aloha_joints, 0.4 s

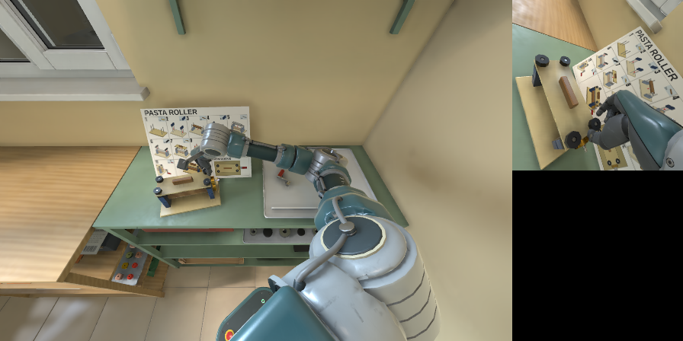R joints 44 48 -46 112 41 -78 39, 556 -164 122, -1 -2 -100, 99 15 -1, 16, tips 16 27 125, 14 74 124, 6 44 74, -10 41 66, -22 39 60. Torso joints 723. Base. Head -39 50. Camera 113 -52 620, 50 -40 -77, -63 -78 0
[0.775, 0.843, -0.809, 1.949, 0.724, -1.354, 0.676, 0.17, 0.016, 0.027, 0.125, 0.014, 0.074, 0.124, 0.006, 0.044, 0.074, -0.010, 0.041, 0.066, -0.022, 0.039, 0.060, 0.723, 0.000, 0.000, 0.000, -0.680, 0.874]

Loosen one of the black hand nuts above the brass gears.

[0.772, 0.853, -0.805, 1.943, 0.756, -1.320, 0.628, 0.07, 0.016, 0.040, 0.121, 0.014, 0.067, 0.122, 0.006, 0.044, 0.073, -0.010, 0.041, 0.065, -0.021, 0.039, 0.059, 0.723, 0.000, 0.000, 0.000, -0.679, 0.874]
